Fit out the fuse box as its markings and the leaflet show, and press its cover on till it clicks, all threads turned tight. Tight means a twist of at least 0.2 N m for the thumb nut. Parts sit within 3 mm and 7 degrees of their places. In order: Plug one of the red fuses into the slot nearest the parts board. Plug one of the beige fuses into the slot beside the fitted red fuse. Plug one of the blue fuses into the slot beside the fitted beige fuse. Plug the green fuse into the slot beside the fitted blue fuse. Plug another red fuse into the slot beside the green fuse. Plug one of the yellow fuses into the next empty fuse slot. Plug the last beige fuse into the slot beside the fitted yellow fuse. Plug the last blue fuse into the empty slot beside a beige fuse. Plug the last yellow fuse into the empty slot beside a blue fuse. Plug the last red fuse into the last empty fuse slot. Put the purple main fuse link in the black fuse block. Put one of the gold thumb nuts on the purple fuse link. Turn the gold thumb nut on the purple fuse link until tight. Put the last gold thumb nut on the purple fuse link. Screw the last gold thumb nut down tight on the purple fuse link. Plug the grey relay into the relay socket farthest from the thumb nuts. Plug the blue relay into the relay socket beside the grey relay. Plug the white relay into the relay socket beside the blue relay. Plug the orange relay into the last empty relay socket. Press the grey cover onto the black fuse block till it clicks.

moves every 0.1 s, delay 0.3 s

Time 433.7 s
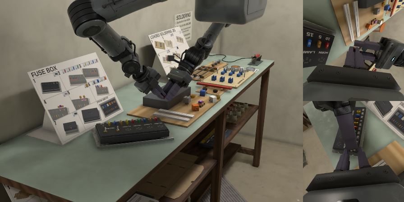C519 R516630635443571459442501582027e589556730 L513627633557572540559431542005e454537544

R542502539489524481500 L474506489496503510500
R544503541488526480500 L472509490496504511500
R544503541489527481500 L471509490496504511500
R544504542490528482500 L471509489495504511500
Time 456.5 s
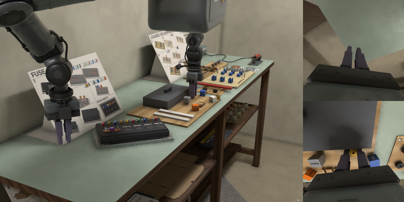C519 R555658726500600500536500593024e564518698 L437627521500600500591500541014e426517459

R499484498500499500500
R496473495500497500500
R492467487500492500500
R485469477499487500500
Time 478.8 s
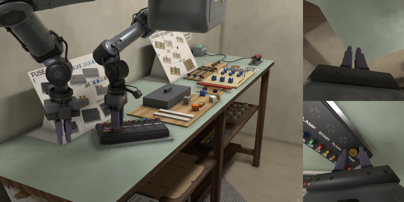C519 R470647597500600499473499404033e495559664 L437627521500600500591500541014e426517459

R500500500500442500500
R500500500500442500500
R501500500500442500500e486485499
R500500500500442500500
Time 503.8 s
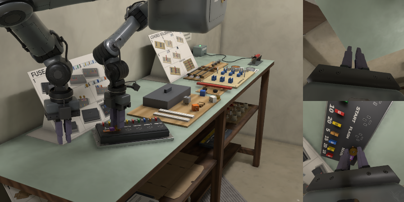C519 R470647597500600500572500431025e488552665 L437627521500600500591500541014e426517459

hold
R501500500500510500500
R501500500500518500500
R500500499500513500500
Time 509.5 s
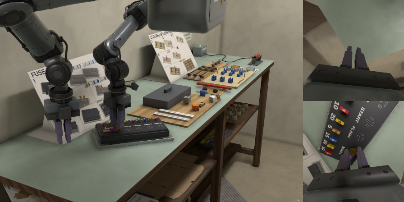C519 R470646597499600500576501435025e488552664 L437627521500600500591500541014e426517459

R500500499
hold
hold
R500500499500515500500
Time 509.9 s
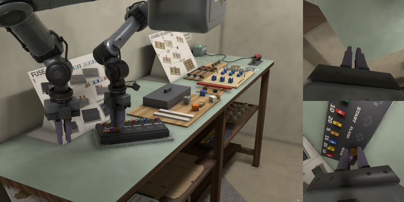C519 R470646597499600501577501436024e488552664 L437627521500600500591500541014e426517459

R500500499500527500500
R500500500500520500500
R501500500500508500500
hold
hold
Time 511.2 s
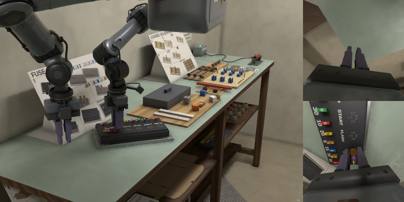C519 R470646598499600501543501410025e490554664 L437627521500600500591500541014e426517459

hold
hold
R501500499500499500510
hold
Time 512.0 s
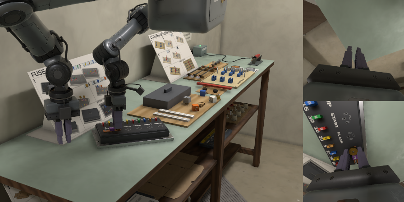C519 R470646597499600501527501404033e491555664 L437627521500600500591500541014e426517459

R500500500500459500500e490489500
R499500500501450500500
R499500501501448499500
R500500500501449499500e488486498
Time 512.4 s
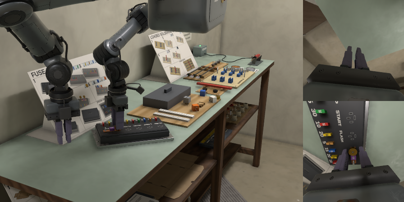C519 R471647597499600500549501413034e490554664 L437627521500600500591500541014e426517459

R500500501501449500500
R500500500500448500500
R500500500500452499466e488486497
R500499500501470500500
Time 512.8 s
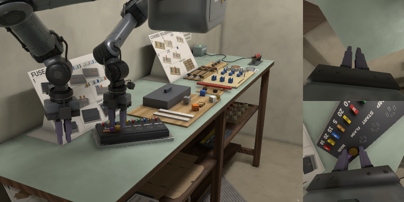C519 R470646597499600501596501472034e484548663 L437627521500600500591500541014e426517459

hold
R501500500500499500500
hold
hold
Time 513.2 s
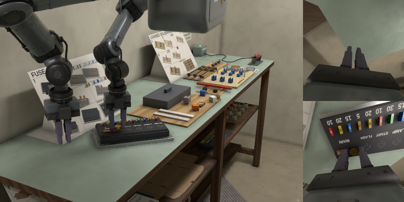C519 R470646597499600501596501528030e480543662 L437627521500600500591500541014e426517459

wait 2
R499500500500516500500
R499500500499533500500
R499500500499540501500
R499500500500539501500
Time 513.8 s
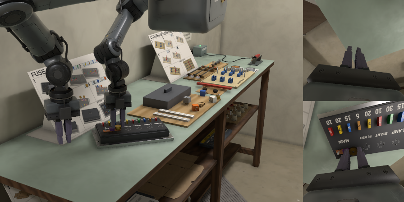C519 R471646597499600501596501527024e480543662 L437627521500600500591500541014e426517459

R500500501500529500500e505506501
R500501501500519500500
R500501500500514500500
R500500500500513500500
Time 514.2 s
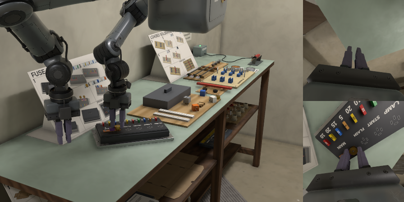C519 R470646597499600501597501475025e484548663 L437627521500600500591500541014e426517459

R500500501500512500500
R501500501500514500500
R500500500500524500500
R500500500499533500500
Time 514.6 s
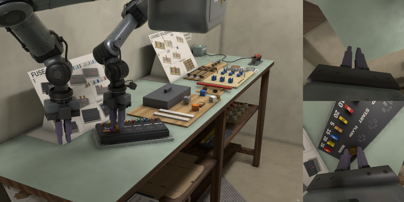C519 R470646597499600501587501451024e485549664 L437627521500600500591500541014e426517459

R500500500500491500500
hold
hold
hold
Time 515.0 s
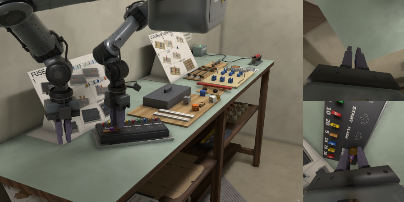C519 R470646597499600500566501424025e488552664 L437627521500600500591500541014e426517459

hold
R500500499500515500500e501501500
R500500499500528500500
R500500499500521501500
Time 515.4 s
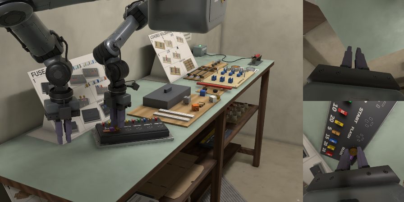C519 R470646598499600501580501441023e487551664 L437627521500600500591500541014e426517459

hold
hold
hold
R500500500499509499500
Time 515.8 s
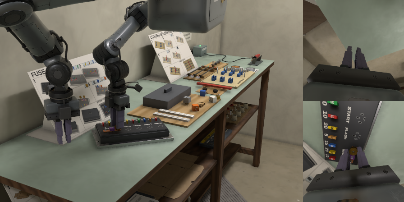C519 R470646597498600501562502421025e488552664 L437627521500600500591500541014e426517459

R500500500499517500500
R500500499500513500500
R500500499500505500500
hold
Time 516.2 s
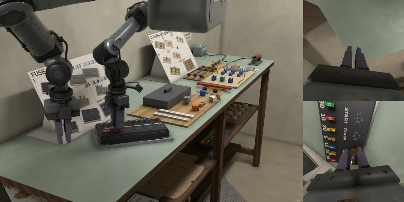C519 R470646598499600501554501416025e489552664 L437627521500600500591500541014e426517459

hold
R499500499500509501500
R499500499500517501500
R499500499500512500500
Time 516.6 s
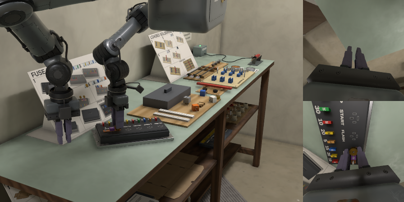C519 R470646598499600501547501412025e490553664 L437627521500600500591500541014e426517459

R499500499499504500500
hold
hold
R499500499500500500510
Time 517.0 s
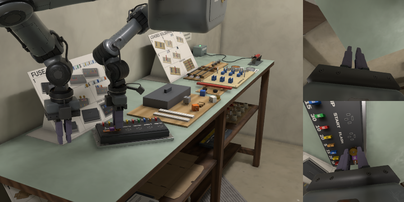C519 R471646598500600501532502405024e490555664 L437627521500600500591500541014e426517459

R499500499500500500509
hold
R499500499500499501500
hold
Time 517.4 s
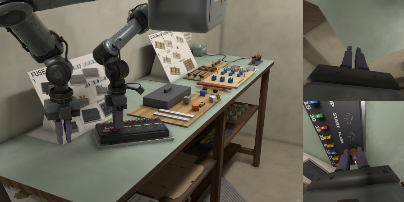C519 R471646598500600501531501405024e491555664 L437627521500600500591500541014e426517459

hold
R501500501500496500500
R500500500500478500500e493493500
R500500500501459499500
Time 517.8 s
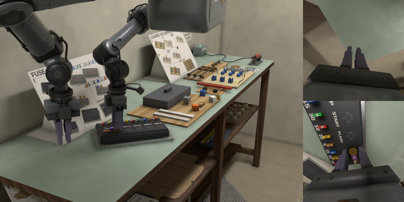C519 R470646597499600501532501405033e491555664 L437627521500600500591500541014e426517459

R500500500501450499500
R500500500500448500500
R500500500500449500500e489485500
R500500501500449499500
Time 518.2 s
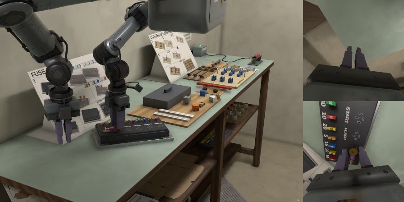C519 R470646597499600501575501434033e487551664 L437627521500600500591500541014e426517459

R500500500500448499500
R501500500501452500467
R500500500500470500500e491490497
hold
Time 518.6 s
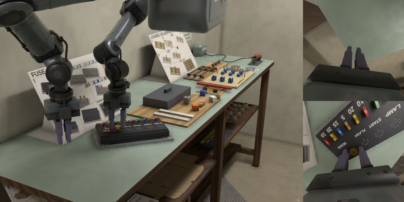C519 R470646597499600500600501506033e482545663 L437627521500600500591500541014e426517459

R500500500500499500500
hold
hold
hold
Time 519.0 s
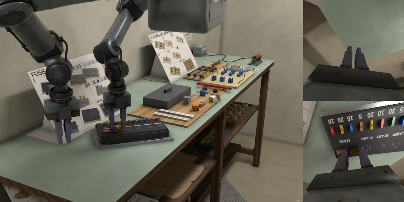C519 R470646597499600500595501532033e480543663 L437627521500600500591500541014e426517459

hold
hold
hold
hold
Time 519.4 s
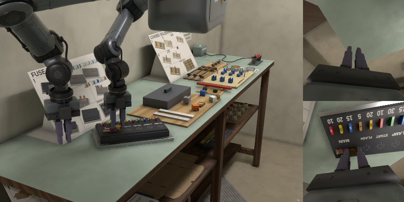C519 R471646597499600500595500532024e480543663 L437627521500600500591500541014e426517459

hold
R498500500
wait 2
R498500500500516501500
R498500500500533501500
R498499500500539501500
R498500500500539500500
R498500500500530501500
R499500501500520501500
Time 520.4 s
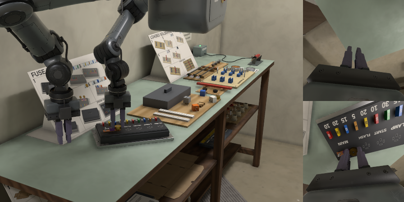C519 R470646598499600500600501509025e482545663 L437627521500600500591500541014e426517459

R499500502500515500500e502501501
R499500501500513500500
R499500500500513501500
R499500501500515501500
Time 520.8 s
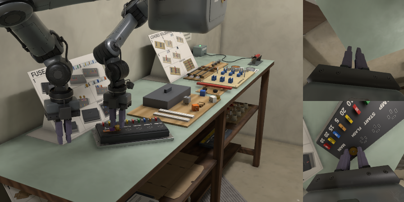C519 R470646597499600500593501462025e485549664 L437627521500600500591500541014e426517459

R499500501500523500500
R499500500500534500500
R498500499500540501500
R499500500500538501500e507508501
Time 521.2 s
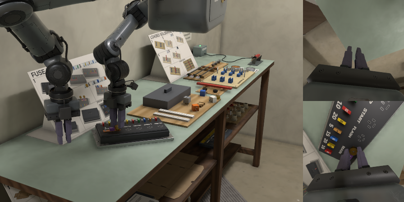C519 R470646597499600500584501446023e487550664 L437627521500600500591500541014e426517459

R500500500499528500500
R499500500500518500500
R499500500500514500500
R499500500500513501500
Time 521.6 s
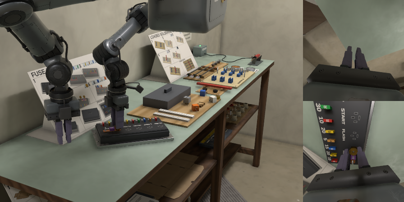C519 R470646598499600501544501410025e490554664 L437627521500600500591500541014e426517459

R499500500500512501500
R499500500500512500500
R498500499500508500500
hold
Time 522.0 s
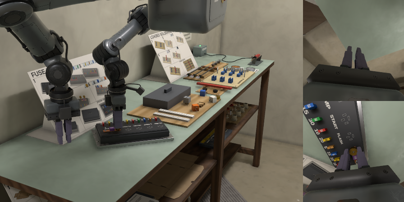C519 R470646598499600501521501402023e491555664 L437627521500600500591500541014e426517459

hold
R498500499499515501500
R498500500499527501500e505504500
R499500500500520501500
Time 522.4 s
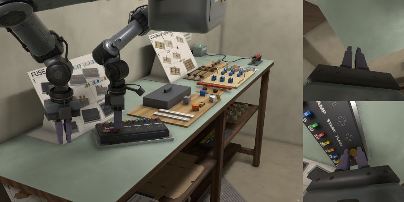C519 R471646598500600501510501401024e492556664 L437627521500600500591500541014e426517459

hold
hold
hold
R499500499500510500500
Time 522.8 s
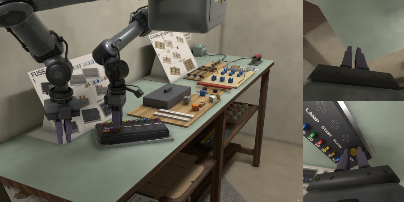C519 R470646598499600501485501401025e493557664 L437627521500600500591500541014e426517459

R499500499500518500500
R499500499500512501500
R498500500500504501500
hold
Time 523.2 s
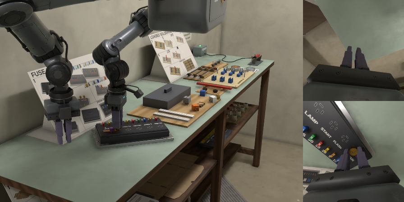C519 R470646598500600502474501403025e494559663 L437627521500600500591500541014e426517459

hold
R499500499499508501500
R498500499499516501500e514514497
R499500499500513500500e518520494
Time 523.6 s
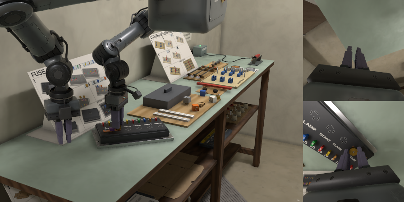C519 R470646598499600502467501406025e494559663 L437627521500600500591500541014e426517459

R500500498500505500500
hold
hold
R500500499499499500510
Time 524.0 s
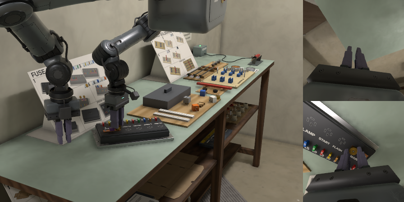C519 R470646598499600502452501412024e499563662 L437627521500600500591500541014e426517459

hold
hold
hold
hold
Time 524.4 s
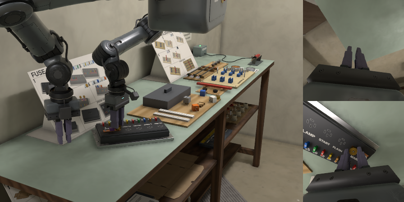C519 R470646598499600501451501413024e499564662 L437627521500600500591500541014e426517459

hold
R500500500500499500500
R500500499501484500500e487488503
R500500500501463500500e475475505
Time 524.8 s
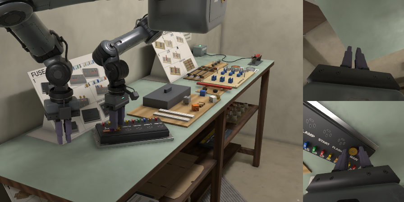C519 R470646598499600501451500413034e500564663 L437627521500600500591500541014e426517459

R499500501501452499500
R500500501500449498500e478476502
R501500499500448499500e478475500
R499499501501448499500
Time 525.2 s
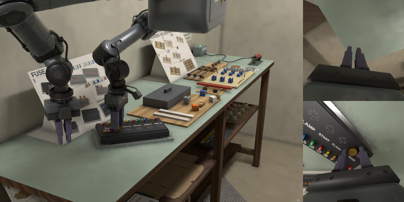C519 R470646598498600502486502401034e492557664 L437627521500600500591500541014e426517459

R501500500501449499500
R501500500500450499466e488486498
R500500500500464499500
R499500501500485499500
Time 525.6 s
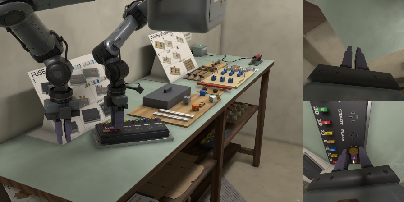C519 R470646598499600502552502415034e486550663 L437627521500600500591500541014e426517459

R500500500500497500500
hold
hold
hold
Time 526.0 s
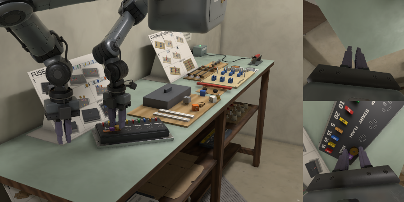C519 R470646597500600501588501452024e482546663 L437627521500600500591500541014e426517459

hold
R499500501500517500500
R499500501500535501500
R499500500500542501500
R498500499500541501500
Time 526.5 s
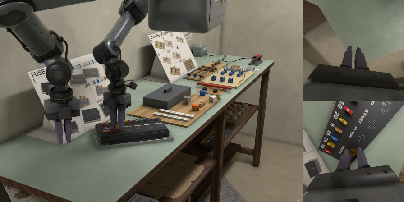C519 R470646597500600501587501451024e482546663 L437627521500600500591500541014e426517459

R498500500500530501500e505506501
R499500500500519501500
R500500500500514501500
R500500500500513500500
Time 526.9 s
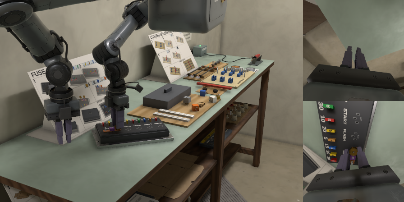C519 R470646598500600502548502412025e487551663 L437627521500600500591500541014e426517459

R499500500499513500500
R499500500499515501500
R498500500500526501500
R497500499500534501500
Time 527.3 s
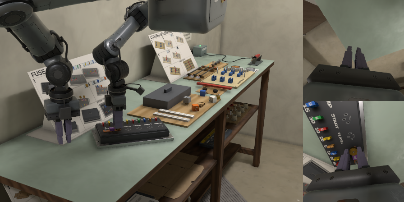C519 R470646598500600502524502403023e488552664 L437627521500600500591500541014e426517459

R498500500500526501500e504504500
R500500499500513501500
R499500499500506501500
R499500499499505500500
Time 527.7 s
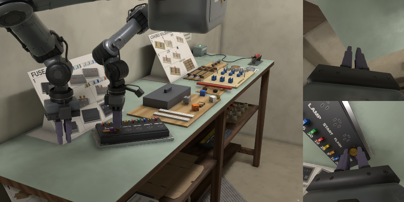C519 R470646598500600502483502401025e491555664 L437627521500600500591500541014e426517459

R499500499499505500500
R499500499500505500500
R500500499500504500500
R500500499500505501500
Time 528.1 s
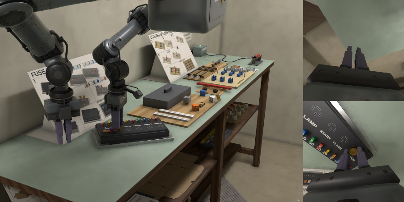C519 R470646598499600501473501404025e491556664 L437627521500600500591500541014e426517459

R500500499500505501500
R499500499500505500500
R499500499499505500500
R499500499499504500500
